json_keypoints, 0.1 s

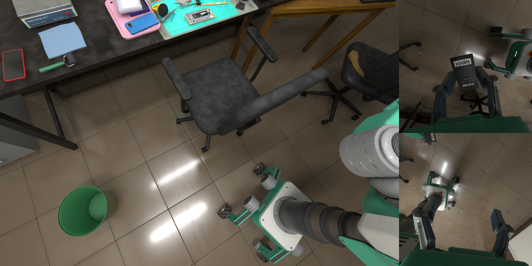R 355 -297 543, 0 0 -100, 0 -100 0, 101. L 521 -63 216, 0 0 -100, -96 -28 0, 41. Base. Camera -328 537 895, 29 15 -94, 70 -71 10
{"right": {"points": [354.7, -297.0, 663.1, 354.6, -236.0, 543.3, 354.8, -357.2, 542.9]}, "left": {"points": [520.9, -63.2, 336.2, 491.2, -71.7, 216.2, 550.2, -54.5, 216.1]}, "base": [0.0, 0.0, 0.000]}

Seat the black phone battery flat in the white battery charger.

{"right": {"points": [354.7, -296.8, 663.1, 354.6, -235.8, 543.3, 354.9, -357.0, 542.9]}, "left": {"points": [520.9, -63.1, 336.4, 497.0, -69.9, 216.4, 544.5, -56.1, 216.3]}, "base": [52.4, -9.8, 0.000]}
